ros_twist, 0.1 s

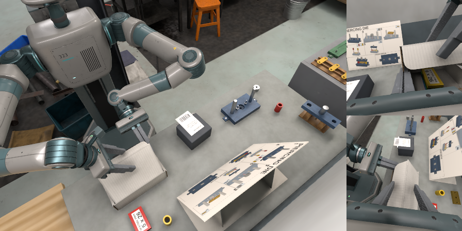R 661 -22 181, -3 50 -86, 100 6 -1, 68. L 642 76 113, 92 6 -38, 6 -100 0, 2. Base. Camera 1036 -3 905, -51 25 -82, 51 86 -5

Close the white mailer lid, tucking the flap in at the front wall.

right_twist: {linear: {x: 0.023, y: 0.000, z: -0.014}, angular: {x: 0.00, y: 0.00, z: 0.00}}
right_gripper: {position: 0.068}
left_twist: {linear: {x: 0.000, y: 0.000, z: 0.000}, angular: {x: 0.00, y: 0.00, z: 0.00}}
left_gripper: {position: 0.000}
cmd_vel: {linear: {x: 0.000, y: 0.000}, angular: {z: 0.00}}
